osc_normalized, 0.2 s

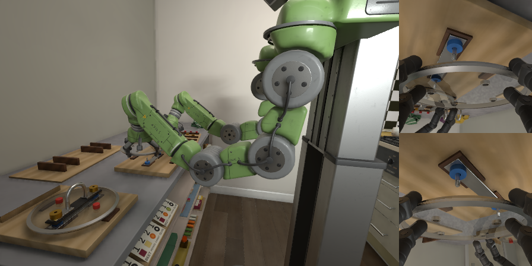R 558 -184 90, 33 48 -81, -82 57 0, 91, tips 18 -54 146, 18 54 147, -18 54 146, -18 -54 147. L 573 -48 90, 23 -54 -81, 92 39 0, 91, tips 18 53 146, 18 -54 146, -18 -54 147, -18 53 147. Base. Camera 190 658 344, 19 -96 -22, -98 -20 3

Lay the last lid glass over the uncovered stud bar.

[0.000, 0.000, 0.000, 0.000, 0.000, 0.000, -0.21, 0.000, 0.000, 0.000, 0.000, 0.000, 0.000, 0.000, 0.000, 0.000, 0.000, 0.000, 0.000, 0.000, 0.000, 0.000, 0.000, 0.000, 0.000, -0.21, 0.000, 0.000, 0.000, 0.000, 0.000, 0.000, 0.000, 0.000, 0.000, 0.000, 0.000, 0.000, -0.022, -0.004, 0.000]
